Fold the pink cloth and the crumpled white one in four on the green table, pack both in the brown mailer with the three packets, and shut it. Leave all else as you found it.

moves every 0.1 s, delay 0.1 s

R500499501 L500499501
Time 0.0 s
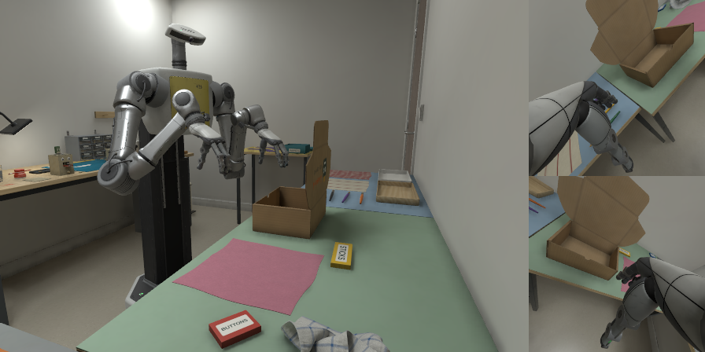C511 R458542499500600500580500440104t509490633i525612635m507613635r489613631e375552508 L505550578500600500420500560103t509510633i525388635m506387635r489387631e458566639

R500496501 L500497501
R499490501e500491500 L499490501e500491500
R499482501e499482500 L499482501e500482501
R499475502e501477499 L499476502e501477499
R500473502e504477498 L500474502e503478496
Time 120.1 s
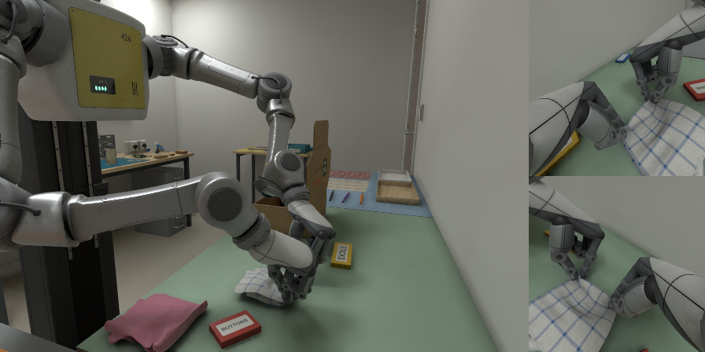C511 R513580379502597526600500491000t517542634i518556636m507548570r489546562e398537361 L522580401484597480423500563000t516467633i519451633m507452569r489454562e505483501

Rt496474500i499529499m500498505r500499506 Lt497518501i498465501m500501507r500502507
Rt498485500i499516500m500499504r500500504 Lt498511501i499482501
Rt499496500i499504500m500501503 Lt500503500i500496500m500500502
hold
Ri500498500
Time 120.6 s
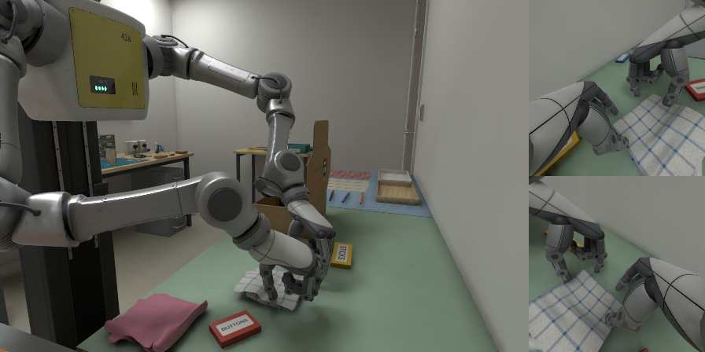C511 R513580379502597526600500491030t513518634i516584635m507546579r489543571e398537361 L522580401484597480423500563030t513481634i516416635m507453580r489457572e505483501

hold
R498486500 L498486500
R496466499 L496466499
R486462493 L486461493501499500500
R471472484499501501500 L471472485502498500500e503474480
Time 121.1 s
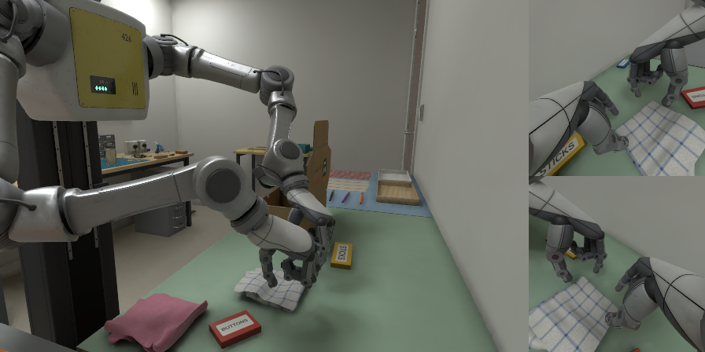C511 R512571378503597526600499491029t513520634i516582635m507547580r489543571e398536359 L521571400484597480422500563029t513480634i516418635m507453580r489457572e507478502

R461484477499501502500 L460485478502497501500e498486471
R457493475499500503500 L456493475502497501500
R456497475499500503500 L456496475503498501500
R456498476499501503500 L456497477503498500500
R457497475 L456497477502497500500e487502465
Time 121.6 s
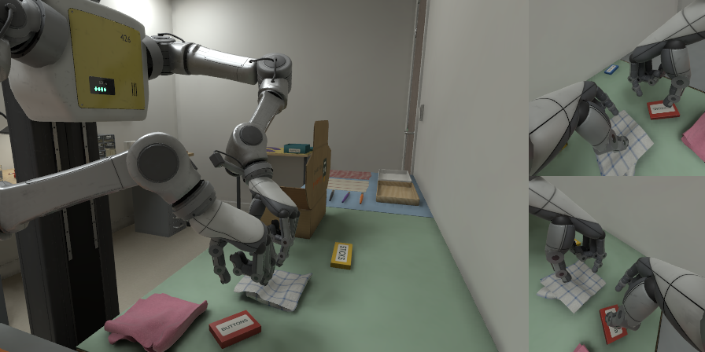C511 R490565365500597523599503489029t513520634i516582635m507547580r489543571e381534349 L499565387483597483419497559029t513480634i516418635m507453580r489457572e506471488

R457497476499501502500 L456496477502497501500e485501463
R457497476499501503500 L456496476502497501500e483502464
R457497476499501503500 L457497477502497500500e481504465
R468497483 L468497484e485503474
R486499493 L486498493
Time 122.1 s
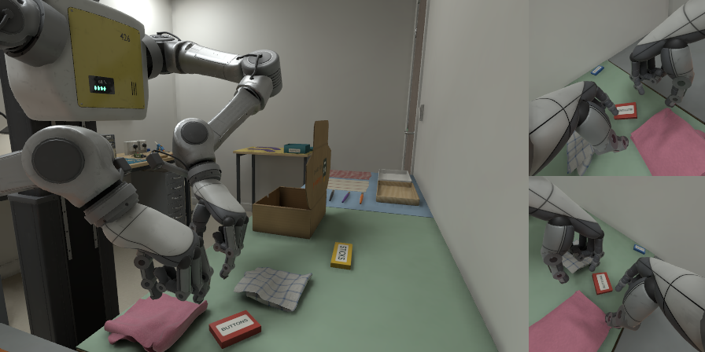C511 R467563352497598522599506487029t513520634i516582635m507547580r489543571e358527341 L475564374483598486416494554029t513480634i516418635m507453580r489457572e497472469

L498499500500500501500
hold
L500499502500500500500
hold
R498498501
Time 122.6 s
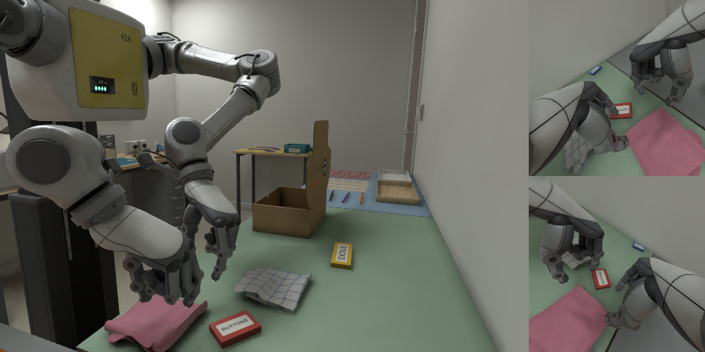C511 R466564351497598522599506487029t513520634i516582635m507547580r489543571e355525340 L474564373483598486416493554029t513480634i516418635m507453580r489457572e496473466

R498497501
R498498501
hold
L500499501
hold
R499500501 L499501501
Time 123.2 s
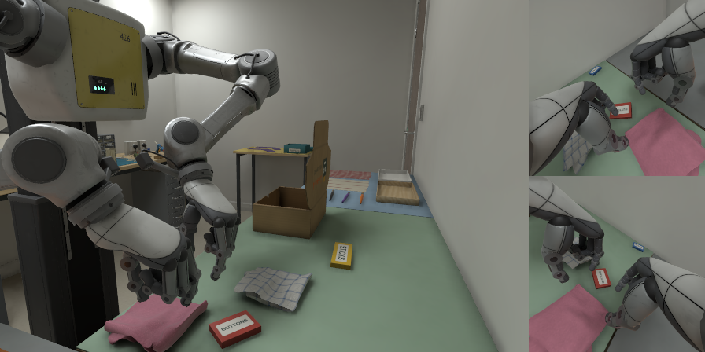C511 R465563351497598522599506487029t513520634i516582635m507547580r489543571e354525340 L474564373483598486416493554029t513480634i516418635m507453580r489457572e496473466

R498513501 L499514500500501500500
R498528501500502500500 L500529499500502500500
R498536502500503500500 L499536499500502500500e489527497
R499536503499502500500 L499535500499502500500e489525497
R499527502499501500500 L498526500
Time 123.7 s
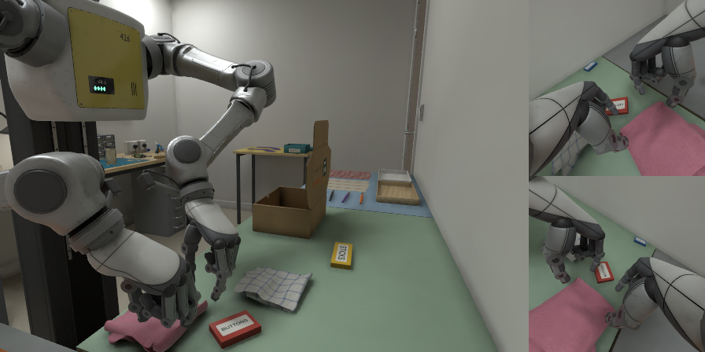C511 R465574351497597522599507485029t513520634i516582635m507547580r489543571e353529344 L474575373483598487417493556029t513480634i516418635m507453580r489457572e493481466

R499516501 L499516501
R499507502 L499507502
hold
R499501501
hold
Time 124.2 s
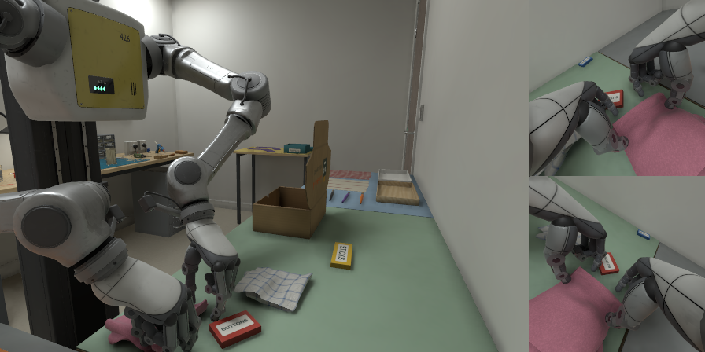C511 R465582351497598521599506484029t513520634i516582635m507547580r489543571e353532348 L474582372483598486418494557029t514480634i517418635m507453580r489457572e490487466

hold
R498501501t500503500i500497500 L498503502t501496500i500502500
R497501501t501504500i500496500 L498503503t501494500i499504500
R496501501 L497503503
R496501502t501504500 L496503504t501495500
R496501502t501504500i500496500 Lt501496500
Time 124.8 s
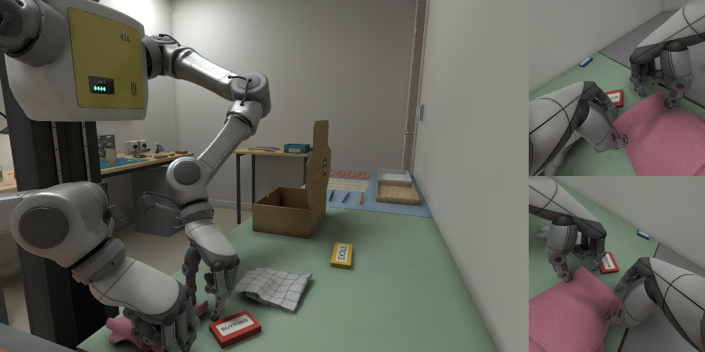C511 R464582351498598521599506484025t514523634i516581635m507547580r489543571e352532348 L473582372483598486418494557025t514476634i516417635m507453580r489457572e490487466

R496501502i500496500 L496504504t501496500i500505500
R496501502t500504500 L495504504t501496500
R495501501i500495500 L495504505t501496500i500505500
R495501501t500503500i500495500 L495504505t500496500
R496501502t500503500i500495500 L495504504t501497500
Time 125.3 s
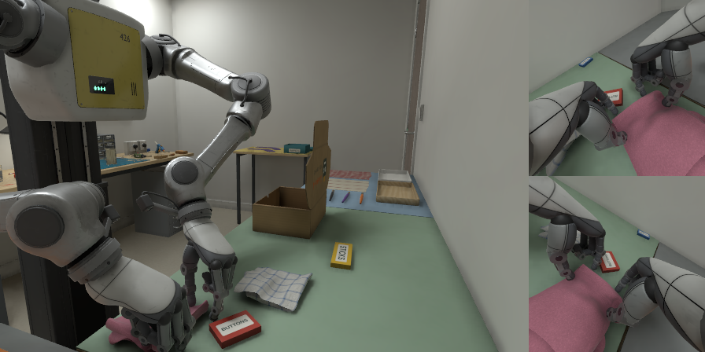C511 R463582351498598521599506484020t515528634i516580635m507547580r489543571e351531348 L472582373484598485418495557021t515472634i516415636m507453580r489457572e490488466

R496501502t500503500i500494500 L495504504t500497500i500501499
R495501502t500503500i500494500 L495504504t500497500
Rt500503500i500493499 L495504504t500497500i500500499
R496501502t500503500i500493499 L495503504i500501500
R495501502i500493499 L495503504501500501500t500499500i500501500
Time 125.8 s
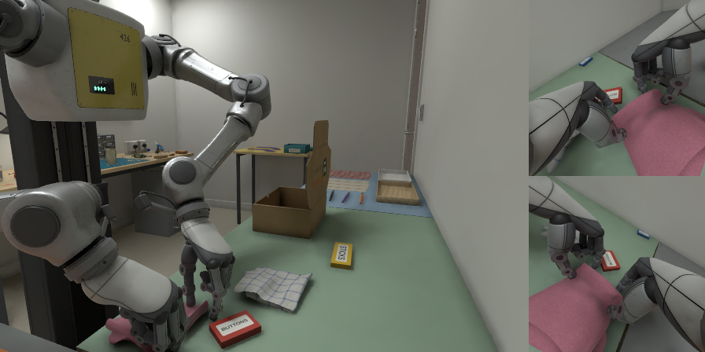C511 R461582352498598521599506484013t516532634i516576636m507547580r489543571e350531348 L471582374484598486418495557018t516466634i516410635m507453580r489457572e490488467

Rt500502500i500495500 L495503504t500499501i500501501
R496501501t500502500i500496500 L495503504
R496501502i500495500 L496503504t500499501i500502501
R496501502t500502501i501494500 L496504504t500498500i500501500
R496501502i501494500 L496504504t500498500i500499500
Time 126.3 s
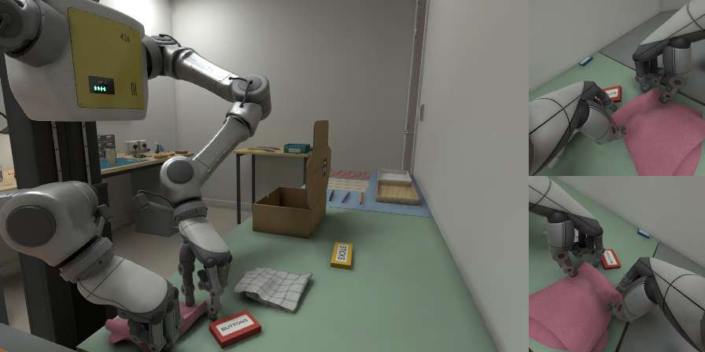C511 R460582352498598521599506484005t516537634i516570636m507547580r489543571e348531349 L470582375484598486418495557016t517461634i516405636m507453580r489457572e490488467

Rt500502501i501493500
Rt501503500i501493499 Lt500500501
Rt501504500i501493499 L498503502t500500501i500501500
Rt501504500i501493499 Lt500500501
Rt501504500 Lt500499500
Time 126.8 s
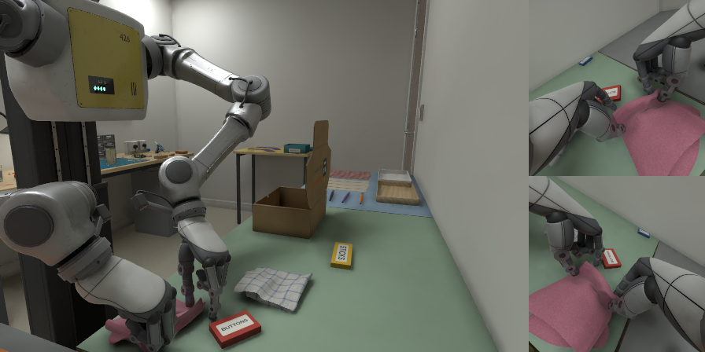C511 R459582352497598521599506484000t517541635i517562636m507547580r489543571e348531349 L469582375484598486418495557014t517457634i516402635m507453580r489457572e491488467

R499501501t501505500i501494500 L498502502t500498500
Rt500501499i500493499 L498501502
Rt500501499i501492498 L499500501
Rt502515495i502485495m500500499r500500499 Lt500499500
Rt504532487i506470486m500500497r500500497 Lt500498500
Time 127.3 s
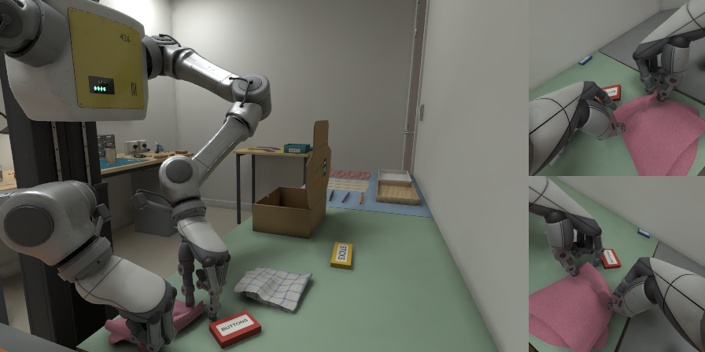C511 R459582352497598521599506484000t517541635i517559637m507547580r489543571e348531348 L469582376483598486418494557012t518456634i516401635m507453580r489457572e491488467

Rt507546475i510457473m500500496
Rt507547472i510454470r500500497
Rt507547472m500500497r500500497 Lt501497500
Rt507546473m500500497r500500497
Rt507546473m500500497r500500497 Lt499505501i500517501
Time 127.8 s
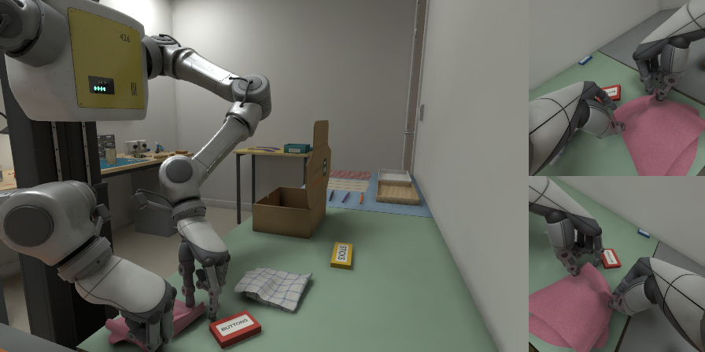C511 R459582352497598521599506484000t517544635i518560637m507547575r489544567e348531348 L469582376483598486418494557010t518454635i516402635m507453580r489457572e491488467

Rt507545473m500500497r500501497 L500499501t496528499i500526500
Rt507545473m500500497r500501497 L500498501t495532497i500527499e500496497
Rt507545473m500500497r500501497 L499497501t496526496i501517498
Rt507545473m500500497 L499495502t499507499i500500499
Rt507545473m500501497r500501498 L500495502t500498501i500501500
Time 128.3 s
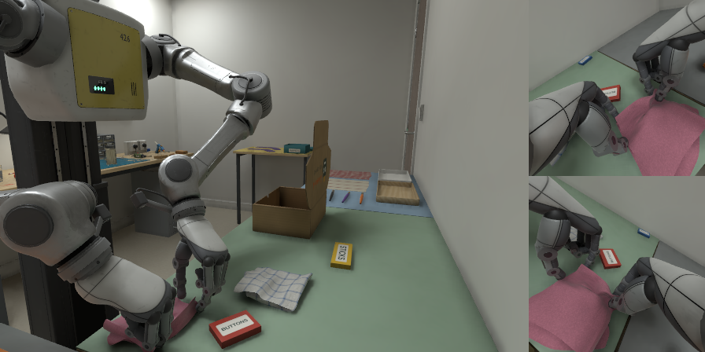C511 R459582352497598521599506484000t517544635i518560637m507547571r489545562e348531348 L469581376483598486418493557025t513484632i517431634m507453580r489457572e491487467

Rt507545473 L500495501t501485500i501509498m500500498r500500498
Rt507545473r500502499 Lt499502501i499494501m500501500r500500499
Rt507545473m500501499 Lt499502501
Rt507545473 Lt500503501m500500501r500500501
Rt507545473 Lt501496500
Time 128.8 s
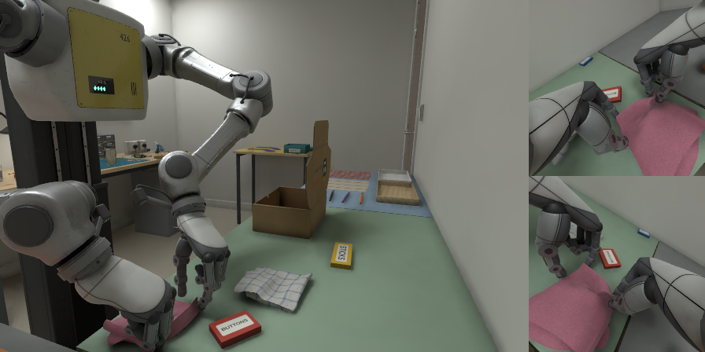C511 R459582352497598521599506484000t517544635i518560637m507549568r489547560e348531348 L469580376483598487418493557026t513481634i516424635m507454580r489457571e491486467

Rt507545473 L500499501i500499500
Rt507545473
Rt507545473 L499498501
Rt507545473
Rt507545473 L500498501
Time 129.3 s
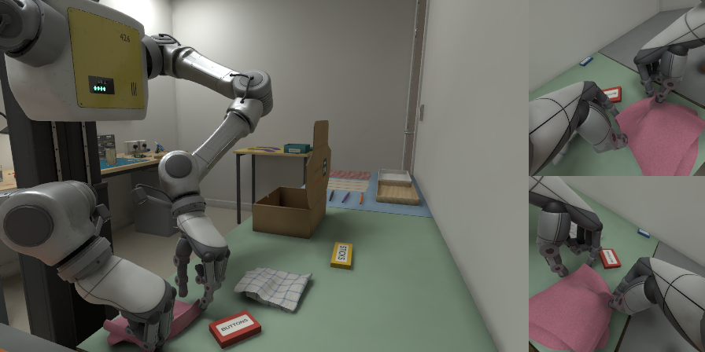C511 R459582352497598521599506484000t517544635i518560637m507549568r489547560e348531348 L469580376483598487418493557022t514476634i516422635m507453580r489457571e492486467

Rt507545473
Rt507545473
Rt507545473
Rt507545473 L502500499
Rt507545473 L509502495
Rt507545473 L512504492
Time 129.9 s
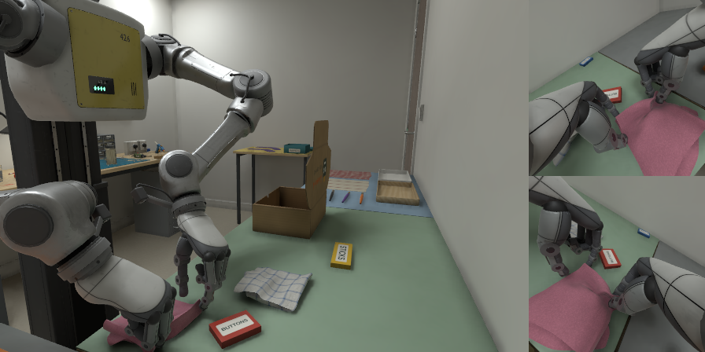C511 R459582352497598521599506484000t517544635i518560637m507549568r489547560e348531348 L469580375483598487418493557022t514476634i516422635m507453580r489457571e492486467

Rt507545473 L508506495
Rt507545473 L502506500
Rt507545473 L499503502
Rt507545473
Rt507545473 L499501501
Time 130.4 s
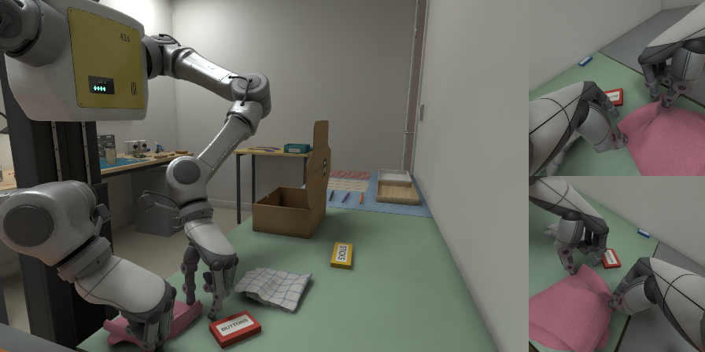C511 R459582352497598521599506484000t517544635i518560637m507549568r489547560e348531349 L473582373483598486418493557022t514476634i516422635m507453580r489457571e490487466

Rt507545473
Rt507545473 Lt500498500i500503500
Rt507545473 L498501502t501496500i500505500e499498497
Rt507545473 L497502503
Rt507545473 L496502503t501496500i500506500
Rt507545473 L495502504
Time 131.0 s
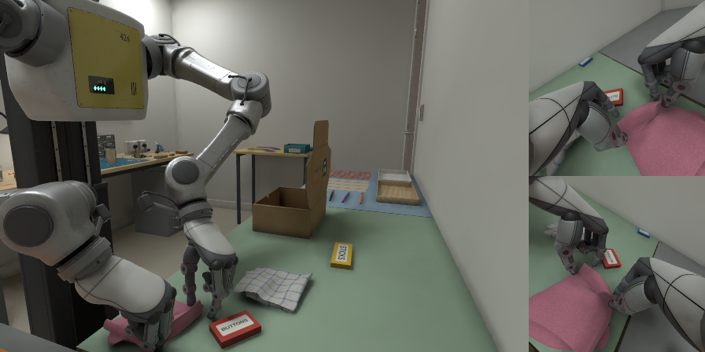C511 R459582352497598521599506484000t517544635i518560637m507549568r489547560e348531348 L473582373483598486418494557019t515473634i516422636m507453580r489457571e490487466

Rt507545473 L495502504t500497500i500507499
Rt507545473 L496502504t500497500i500508499
Rt507545473 L496502503
Rt507545473 L496501503t500497501i500506500
Rt507545473 L496501504i500506500
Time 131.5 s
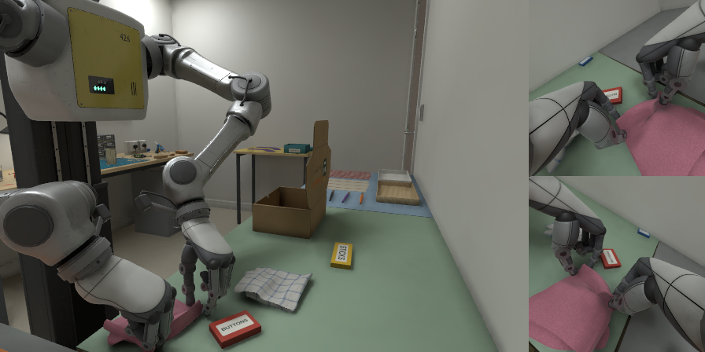C511 R459582352497598521599506484000t517544635i518560637m507549568r489547560e348531348 L471582374483598486418494557012t515469634i516428636m507453580r489457571e490487466

Rt507545473 L496501504t501497500i501506500
Rt507545473 L496502503t501495500i501507500
Rt507545473 L496501503i501507500
Rt507545473 L496501503t501496500i501507499
Rt507545473 L496502503t501496500i501508499
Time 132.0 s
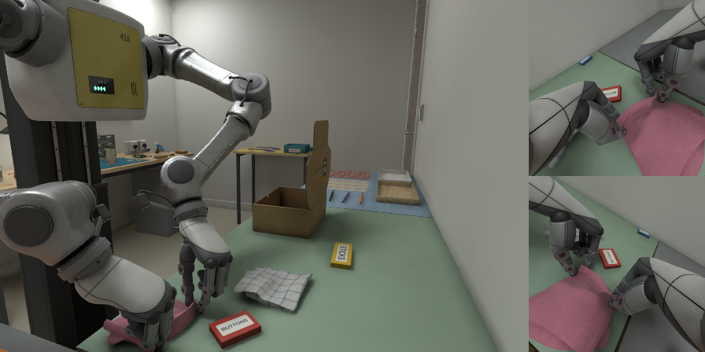C511 R459582352497598521599506484000t517544635i518560637m507549568r489547560e348531348 L470582375483598486418494557002t516463634i517435636m507453580r489457571e491488467

Rt507545473 L496501503t501495500i501508499
Rt507545473 L496501503
Rt507545473 Lt501495500i501507499
Rt507545473 Lt501494500i500504499
Rt507545473 Lt501493500
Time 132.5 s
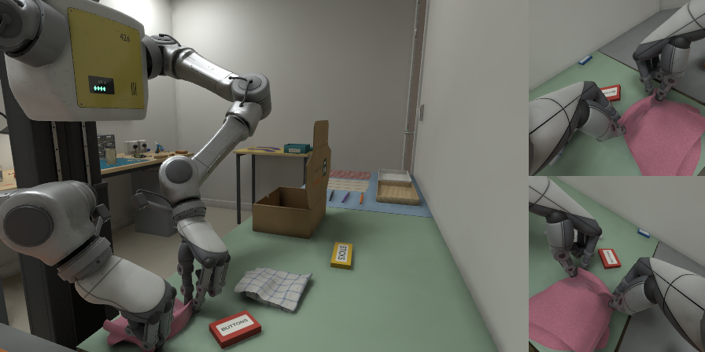C511 R459582352497598521599506484000t517544635i518560637m507549568r489547560e348531348 L469582375483598486418494557000t517460635i517439637m507453580r489457571e491488467

Rt507545473 Lt501491497i502512496
Rt507545473 L499502502t503474489i505530488m500500497r500500498
Rt507545473 Lt506459478i510545476r500500497
Rt507545473 Lt507455472i511549468m500500496r500500497
Rt507545473 Lt507454472m500500497r500500497
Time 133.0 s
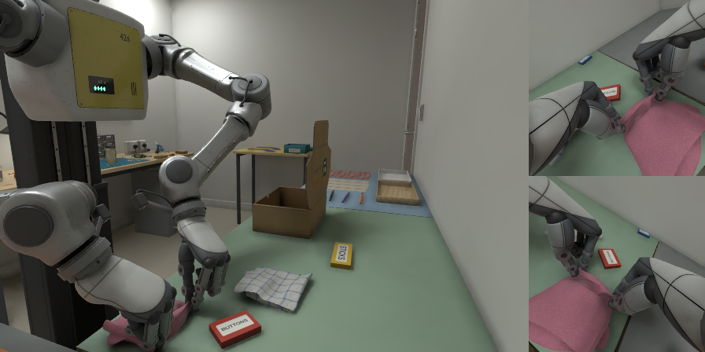C511 R459582352497598521599506484000t517544635i518560637m507549568r489547560e348531348 L469582376483598486418493557000t517457635i518441637m507453578r489457569e491488467

Rt507545473 Lt507455473i511548469m500500497r500500497
Rt507545473 Lt507455473m500500497r500500497
Rt507545473 Lt507456473m500500497r500500497
Rt507545473 Lt507456473m500500497r500499497
Rt507545473 Lt507456473m500500497r500499497
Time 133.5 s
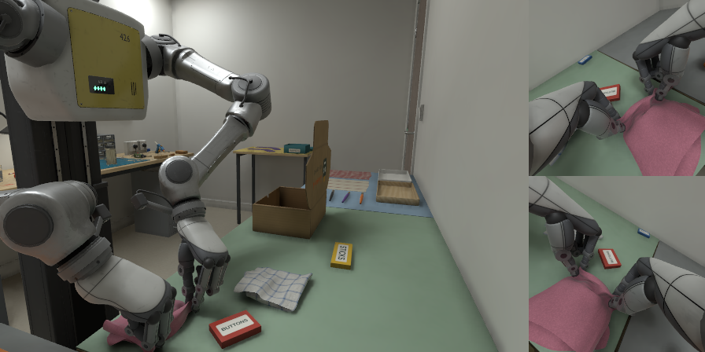C511 R459582352497598521599506484000t517544635i518560637m507549568r489547560e348531348 L469582376483598486418494557000t517456635i518440637m507453573r489457565e491488467

R497496502t507545473 L498496503t507456473m500500497r500499497
R494482503t507545473 L494482504t507456473m500500497r500499498e505487499
R491469504t507545473 L491469504t507456473m500499498e508477498
R490464505t507545473 L490464505t507456473m500499498r500498499e508475498
R492463507t507545473 L492463507t507456473m500499499e509475500
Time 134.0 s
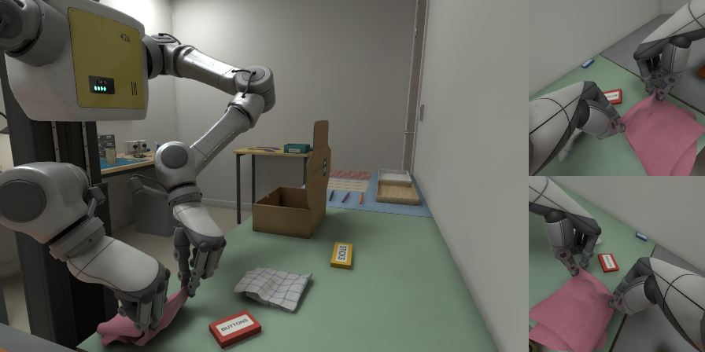C511 R456573353497598521599506484000t518545635i518560637m507549568r489547560e345528347 L466573377483598486418494557000t517456635i518440637m507452569r489455561e493483467

R497462510t507545473 L497463510t507456473e511473504
R504463515t507545473 L503463514500500500500t507456473e513472510
R513464521500499499500t507545473 L512465521500500499500t507456473e516471518
R518466526500498498500t507545473 L518467526499500498500t507456473e518473526
R521468529500498498500t507545473 L521468529t507456473e518473531
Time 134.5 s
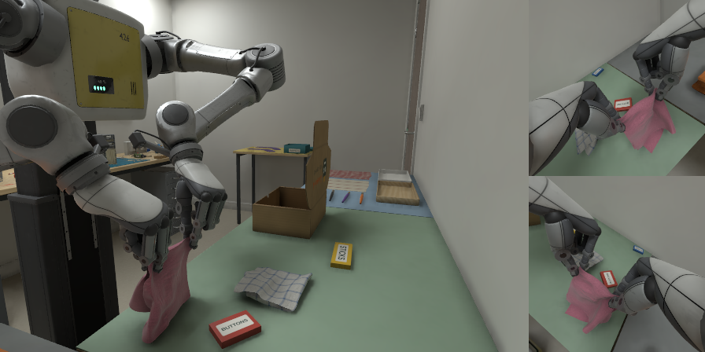C511 R459554360498598521599505485000t518545635i518560637m507549568r489547560e348525342 L468554384484598486418495557000t517456635i518440637m507452568r489453560e500468472

R523469529500499498500t507545473 L523469530499500499500t507456473e516471532
R524470529500499498500t507545473 L523470529499500498500t507456473
R524469529500498498500t507545473 L523470529t507456473
R523469529500498498500t507545473 L523470529499500499500t507456473e509472537
R519474525t507545473 L519475525499500499500t507456473
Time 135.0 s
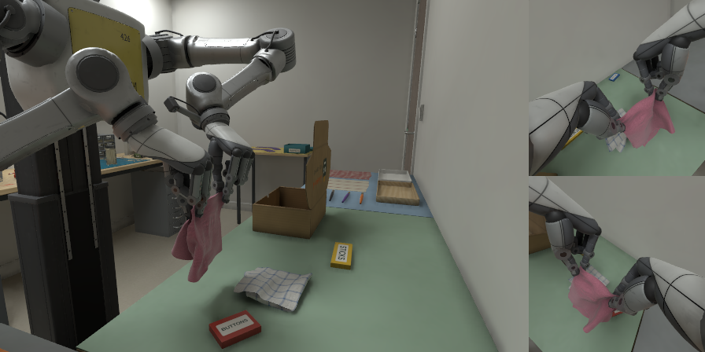C511 R472537376501598520599501488000t518545635i518560637m507549568r489547560e369528341 L481537400487598483418499557000t517456635i518440637m507452568r489453560e508453491

R510486514500499499500t507545473 L509486514t507456473
R502495504t507545473 Lt507456473
Rt507545473 Lt507456473
Rt507545473 Lt507456473
Rt507545473 Lt507456473
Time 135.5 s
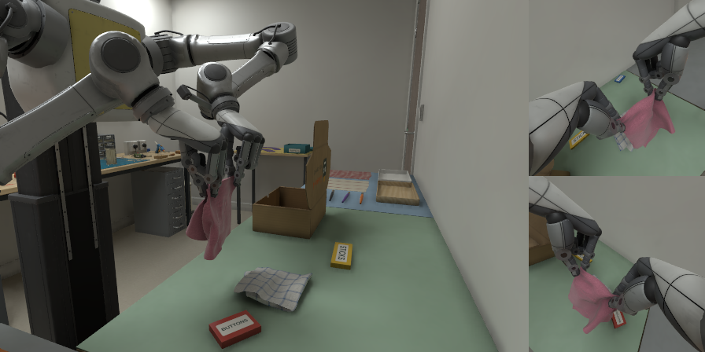C511 R476532381502598521599500489000t518545635i518560637m507549568r489547560e380528341 L485532405488598483418500557000t517456635i518440637m507452568r489453560e510447499

Rt507545473 Lt507456473
R501500503t507545473 L500500502t507456473
Rt507545473 L500500502t507456473
Rt507545473 Lt507456473
Rt507545473 Lt507456473
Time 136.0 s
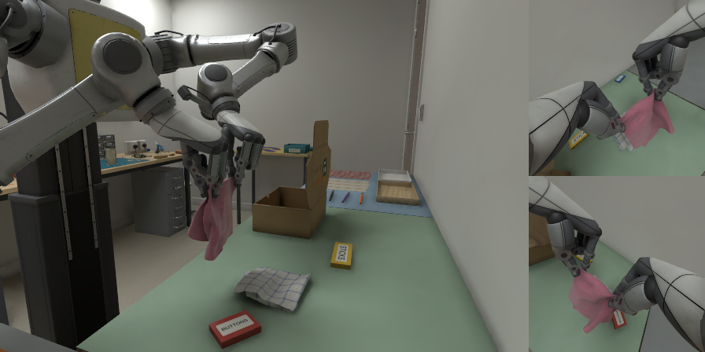C511 R476532381502598521599500489000t518545635i518560637m507549568r489547560e381528342 L485532405488598483418500557000t517456635i518440637m507452568r489453560e510447499

Rt507545473 Lt507456473
Rt507545473 Lt507456473
Rt507545473 Lt507456473 B499502500
Rt507545473 Lt507456473 B493512500
Rt507545473 Lt507456473 B484525501
Rt507545473 Lt507456473 B478535501
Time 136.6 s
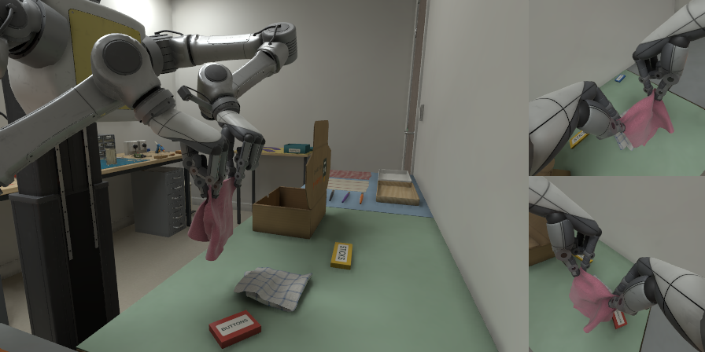C511 R476533382502598521599500489000t518545635i518560637m507549568r489547560e380528344 L485533406488598483418499557000t517456635i518440637m507452568r489453560e509447502

Rt507545473 L498497508499500499500t507456473 B477538501
Rt507545473 L499498504t507456473 B480533501
Rt507545473 Lt507456473 B486521500
Rt507545473 Lt507456473
Rt507545473 Lt507456473
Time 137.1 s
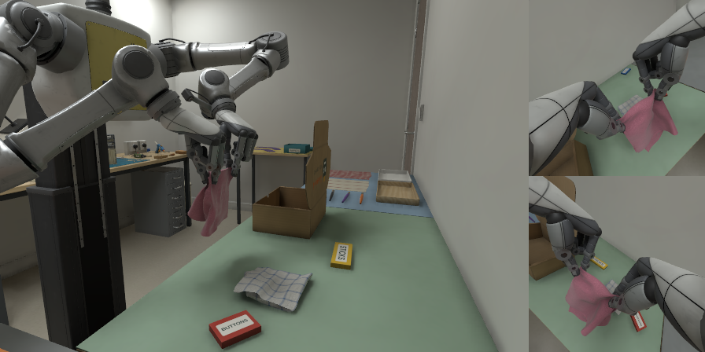C511 R472531405502598520599500489000t518545635i518560637m507549568r489547560e376528364 L481532429489598482418501557000t517456635i518440637m507452568r489453560e505447522

Rt507545473 Lt507456473
Rt507545473 Lt507456473
Rt507545473 Lt507456473
Rt507545473 Lt507456473
Rt507545473 Lt507456473
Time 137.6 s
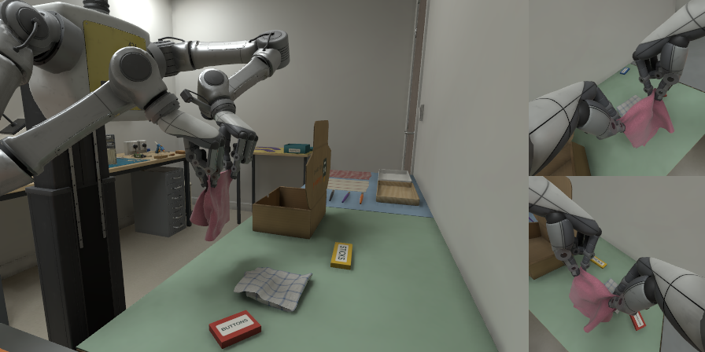C511 R472532402502598521599500489000t518545635i518560637m507549568r489547560e376528364 L481532426488598483418500557000t517456635i518440637m507452568r489453560e505447521

Rt507545473 Lt507456473
Rt507545473 Lt507456473
Rt507545473 Lt507456473
Rt507545473 Lt507456473
Rt507545473 Lt507456473
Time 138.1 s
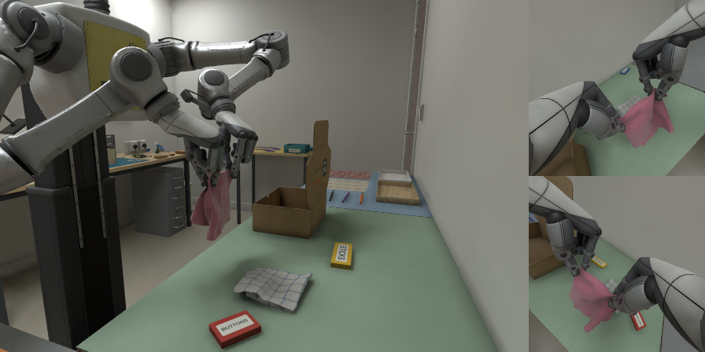C511 R472532403502598521599500489000t518545635i518560637m507549568r489547560e376528364 L481532427488598483418500557000t517456635i518440637m507452568r489453560e505447521

Rt507545473 Lt507456473
Rt507545473 Lt507456473
Rt507545473 Lt507456473
Rt507545473 Lt507456473
Rt507545473 Lt507456473
Rt507545473 Lt507456473
R501499505t507545473 L501499505t507456473
